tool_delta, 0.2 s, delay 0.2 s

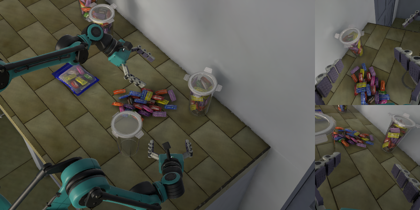R 68 1381 787, -1 47 88, 100 -1 2, 116. L -11 1259 1016, 79 58 -20, -25 0 -97, 116. Camera 1549, 1 82 57, 100 -2 0

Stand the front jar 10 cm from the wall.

R487407456518495491500 L500500500500500500500
